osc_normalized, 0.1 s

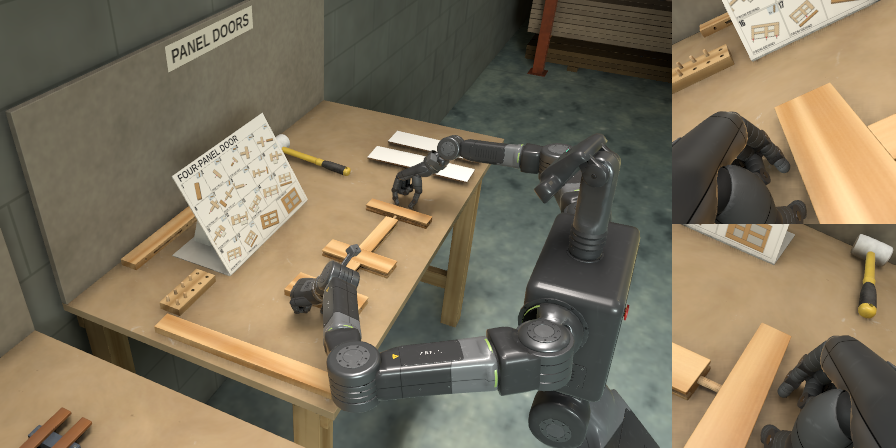R 558 -478 26, 1 31 -95, 100 -3 0, 17, tips 15 24 124, 15 69 125, 6 43 74, -10 40 67, -22 39 60. L 575 52 17, 0 -31 -95, -100 3 -1, 17, tips 15 -24 124, 15 -69 125, 6 -43 75, -10 -40 66, -21 -39 60. Base. Camera -14 1115 1100, 37 -74 -57, -89 -46 1

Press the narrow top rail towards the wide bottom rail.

[-0.001, 0.005, -0.022, 0.000, 0.000, 0.000, 0.64, 0.000, 0.000, 0.000, 0.000, 0.000, 0.000, 0.000, 0.000, 0.000, 0.000, 0.000, 0.000, 0.000, 0.000, 0.000, 0.002, -0.008, -0.001, 0.000, 0.000, 0.000, 0.65, 0.000, 0.000, 0.000, 0.000, 0.000, 0.000, 0.000, 0.000, 0.000, 0.000, 0.000, 0.000, 0.000, 0.000, 0.000, 0.000, 0.000, 0.000]
